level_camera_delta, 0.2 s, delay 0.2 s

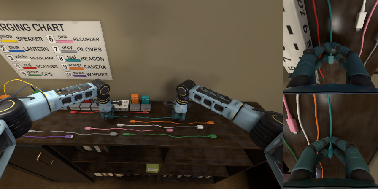R 207 560 406, 0 100 1, 1 -1 100, 0, tips 19 -7 133, 19 8 133, -19 14 132, -19 -14 131. L -195 561 414, 0 100 1, -3 1 -100, 0, tips 19 8 132, 19 -8 132, -19 -15 131, -19 17 131. Base. Head 0 43. Camera 577, 0 68 73, 100 0 0

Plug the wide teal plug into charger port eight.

R500503500500500500500t500531479i500457464m500457469r500542471 L500503500500500500500t500486494i500520490m500517493r500482493 B500500500 E500500
